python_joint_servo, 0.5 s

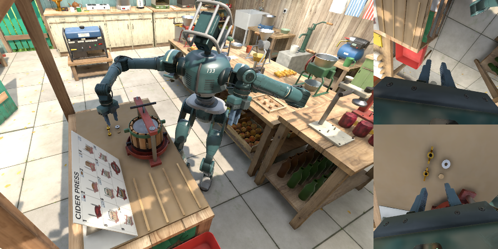R joints 85 68 -89 92 -90 86 123, 463 -398 117, -1 4 -100, -99 16 1, 44. L joints 107 66 -76 121 -81 103 -63, 392 273 318, 26 0 -97, -84 49 -23, 24. Torso joints 380. Base. Camera 1095 348 846, -71 -30 -64, -42 90 5
right.servo_j([1.480, 1.190, -1.549, 1.606, -1.565, 1.500, 2.146])
right.gripper.move(0.044)
left.servo_j([1.872, 1.153, -1.323, 2.117, -1.411, 1.805, -1.101])
left.gripper.move(0.024)
torso.move(0.380)
base.move(0.000, 0.000, 0.000)

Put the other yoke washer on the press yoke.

right.servo_j([1.385, 1.332, -1.592, 1.748, -1.653, 1.386, 2.157])
left.servo_j([1.872, 1.152, -1.323, 2.117, -1.412, 1.806, -1.101])
